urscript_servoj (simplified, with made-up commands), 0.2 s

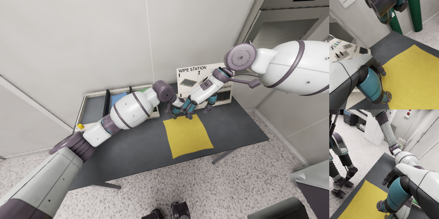R joints 93 80 -74 132 112 -66 -42, 437 -244 237, -8 -4 -100, 0 100 -4, 56, tips 21 20 153, 30 96 155, 6 97 154. L joints 71 14 -67 101 62 -70 -19, 551 -227 64, 2 1 -100, 3 100 1, 57, tips 21 -19 153, 30 -96 155, 6 -97 155. Torso joints 485. Base. Head -15 52. Camera 186 -20 642, 60 -16 -78, -26 -97 0
right: servoj([1.6248, 1.3917, -1.2834, 2.3040, 1.9524, -1.1527, -0.7352])
right: rq_move(134)
right: set_thumb([0.021, 0.020, 0.153])
right: set_index([0.030, 0.096, 0.155])
right: set_middle([0.006, 0.097, 0.154])
left: servoj([1.2458, 0.2419, -1.1772, 1.7667, 1.0832, -1.2243, -0.3301])
left: rq_move(133)
left: set_thumb([0.021, -0.019, 0.153])
left: set_index([0.030, -0.096, 0.155])
left: set_middle([0.006, -0.097, 0.155])
set_torso([0.485])
set_base([0.000, 0.000, 0.0000])
set_head([-0.2603, 0.9002])

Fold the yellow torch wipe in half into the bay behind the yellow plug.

right: servoj([1.5320, 1.4200, -1.3243, 2.3470, 1.8604, -1.0486, -0.7532])
right: set_thumb([0.021, 0.019, 0.153])
left: servoj([1.2262, 0.2359, -1.1861, 1.7777, 1.0583, -1.2067, -0.3147])
set_base([0.000, 0.000, 0.0001])
